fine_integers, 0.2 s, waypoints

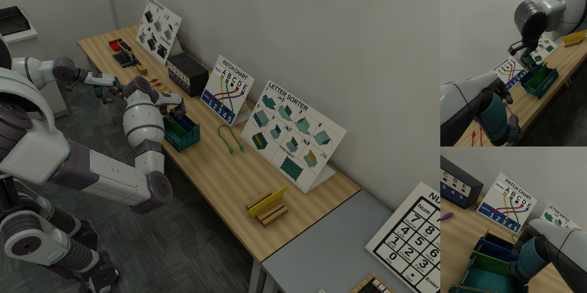R 616 118 120, 13 -8 -99, 97 -21 14, 6, tips 21 38 153, 24 75 154, 9 54 90. L 450 347 162, 28 -12 -95, -87 39 -31, 16, tips 24 -32 133, 25 -84 135, 9 -54 93. Base. Camera 77 -884 1052, 44 56 -70, 79 -62 0
61638,11764,11974,23345,18802,700,594,2137,3835,15279,2393,7543,15439,882,5395,8952,45018,34748,16215,-16009,24742,-3878,1616,2370,-3241,13340,2545,-8376,13534,855,-5418,9280,0,0,0

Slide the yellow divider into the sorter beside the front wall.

61911,8882,15073,22583,19712,656,1998,2137,2935,15279,2193,8743,15439,874,5454,9224,45018,34719,16203,-16013,24748,-3867,1697,2374,-3194,13400,2512,-8390,13538,855,-5421,9294,3,-1,-4
